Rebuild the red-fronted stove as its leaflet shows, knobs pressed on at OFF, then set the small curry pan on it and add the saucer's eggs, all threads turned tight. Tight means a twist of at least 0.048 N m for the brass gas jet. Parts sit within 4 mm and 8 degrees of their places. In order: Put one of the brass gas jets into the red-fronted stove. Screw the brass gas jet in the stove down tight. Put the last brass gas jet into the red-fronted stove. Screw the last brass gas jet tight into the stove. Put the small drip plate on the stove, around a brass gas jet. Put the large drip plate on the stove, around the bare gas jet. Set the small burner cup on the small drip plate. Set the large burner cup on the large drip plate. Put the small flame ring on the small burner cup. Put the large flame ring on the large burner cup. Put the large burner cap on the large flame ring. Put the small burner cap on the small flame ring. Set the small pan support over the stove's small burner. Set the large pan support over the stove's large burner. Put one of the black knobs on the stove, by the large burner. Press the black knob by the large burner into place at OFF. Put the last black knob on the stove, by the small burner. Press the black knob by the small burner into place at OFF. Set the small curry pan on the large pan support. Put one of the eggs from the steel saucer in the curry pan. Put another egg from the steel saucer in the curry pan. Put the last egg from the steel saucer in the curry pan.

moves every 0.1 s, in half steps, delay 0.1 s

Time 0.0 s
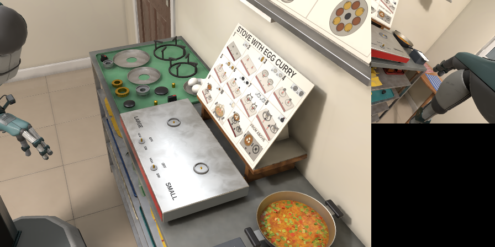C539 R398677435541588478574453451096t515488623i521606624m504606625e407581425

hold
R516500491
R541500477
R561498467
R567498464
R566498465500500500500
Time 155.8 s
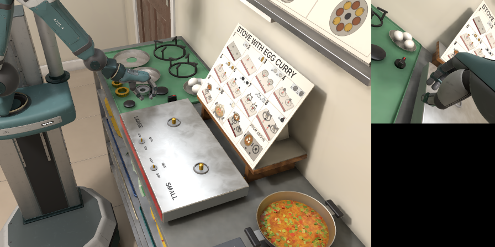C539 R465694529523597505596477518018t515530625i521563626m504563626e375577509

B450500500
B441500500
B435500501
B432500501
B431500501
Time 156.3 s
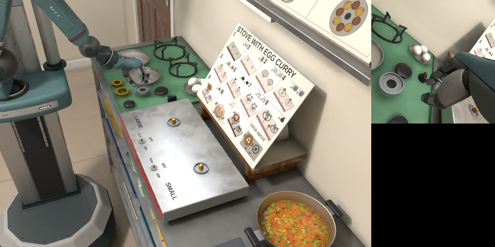C539 R454694555523597505596477518018t515530625i521563626m504563626e365577533

B432500500
B436500500
B443500500
B451500500
B462500500
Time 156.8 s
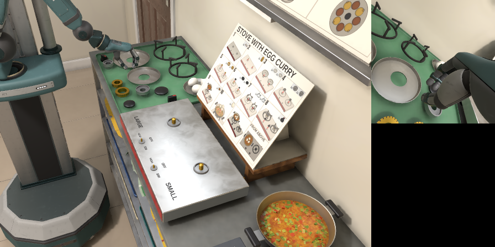C539 R442694586523597505596477518018t515530625i521563626m504563626e353577564

B474500500
B487500500
hold
hold
hold
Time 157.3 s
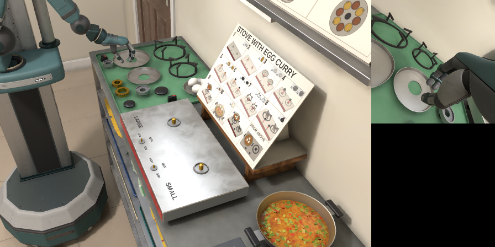C539 R438694597523597505596477518018t515530625i521563626m504563626e349577575

hold
R497520500
R496540498
R496550501
R496544501
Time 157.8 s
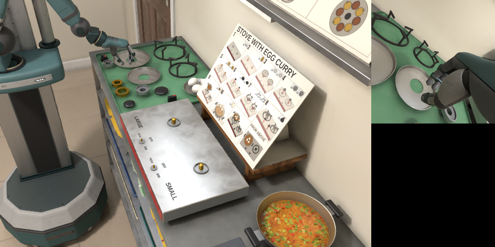C539 R437696597523597505596477518018t515530625i521563626m504563626e352579576

R496526501
R497510500
hold
hold
R500522500499498501500
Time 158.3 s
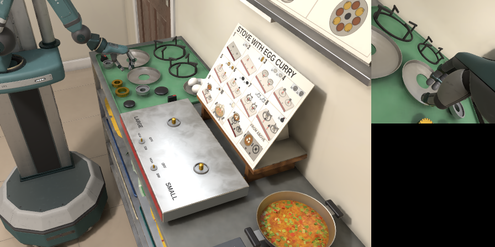C539 R437703597523597505595477519018t515530625i521563626m504563626e358581577

R500544500
R501552499
R501546499
R499534499
R499524499
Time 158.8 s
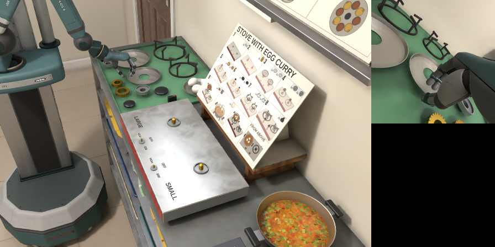C539 R437713597522597504596478519018t515530625i521563626m504563626e367586579

R500512500
R500512500500500500500t500504501i500494500m500494500
Rt500503501
Rt501504500i500494499m500494499
Rt501504500i500494499m500494499
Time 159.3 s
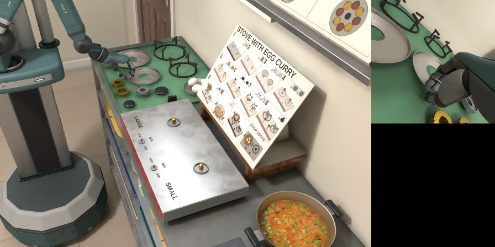C539 R436714597522597504596478519009t515535624i521559626m504559626e369587579

Rt500503500i500495500m500494499
Rt500502501i500496500m499500500
Rt501504499i500497499m500498499
Rt502519492i499488494m501493496
R501508499t505531482i498479488m501487493
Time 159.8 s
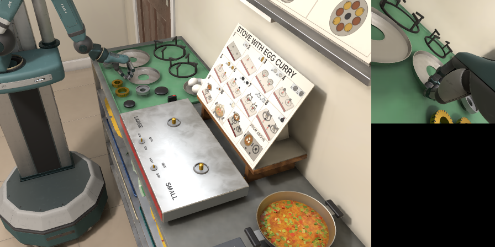C539 R436715597522597505595477519000t515540624i521554626m504555625e369587579

Rt505534480i498476487m501486493
hold
hold
hold
R500500500500500497500
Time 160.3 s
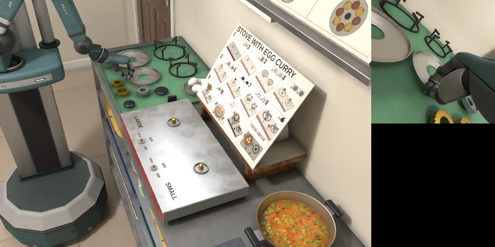C539 R437715597523597504595477519000t516542623i521553624m507553624e370587579

R500492500500500494500
R501478501503500489500
R501464501504500483500
R503452500504500478500
R503442497506500473500
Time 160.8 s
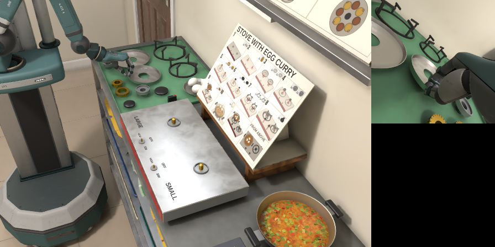C539 R437710597532595506593468519000t516543623i521553625m507554625e368586579

R508442485504504480500
R515448465502510493500i498475486m498485491
R527450441501516499500
R534450421500520500500
R539454409499522499500
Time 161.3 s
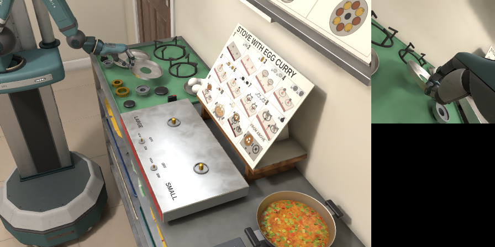C539 R442696588542591505590458511000t515544622i521554625m505554625e359581575

R542458403499524499500
R542462400500524500500
R542464398500522500500
R541466396497522500500
R543470395497522500500
